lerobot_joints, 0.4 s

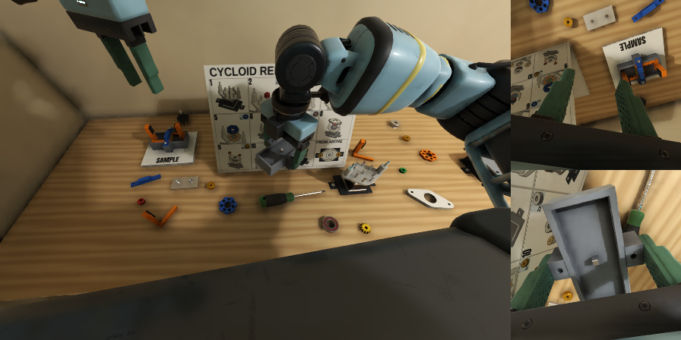R joints 119 33 -82 110 93 -98 -43, 461 -120 143, 0 0 -100, -87 -50 0, 87. L joints 142 27 -88 83 109 -105 23, 530 137 306, -1 1 -100, 59 81 0, 46. Torso joints 376. Base. Camera 196 -12 466, 56 -9 -82, -16 -99 0
{"right_j1.pos": 118.9, "right_j2.pos": 33.2, "right_j3.pos": -81.8, "right_j4.pos": 110.0, "right_j5.pos": 92.6, "right_j6.pos": -97.8, "right_j7.pos": -42.6, "right_grip.pos": 80, "left_j1.pos": 142.0, "left_j2.pos": 26.6, "left_j3.pos": -87.8, "left_j4.pos": 82.9, "left_j5.pos": 109.4, "left_j6.pos": -105.1, "left_j7.pos": 22.9, "left_grip.pos": 42, "t1.pos": 375.8, "forward.pos": 0.0, "left.pos": 0.0, "turn_left.pos": 0.0}

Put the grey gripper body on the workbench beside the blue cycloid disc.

{"right_j1.pos": 115.5, "right_j2.pos": 24.9, "right_j3.pos": -84.0, "right_j4.pos": 105.5, "right_j5.pos": 88.0, "right_j6.pos": -94.9, "right_j7.pos": -42.7, "right_grip.pos": 71, "left_j1.pos": 142.0, "left_j2.pos": 26.6, "left_j3.pos": -87.8, "left_j4.pos": 83.0, "left_j5.pos": 109.4, "left_j6.pos": -105.0, "left_j7.pos": 23.0, "left_grip.pos": 42, "t1.pos": 375.8, "forward.pos": 0.0, "left.pos": 0.0, "turn_left.pos": 0.0}
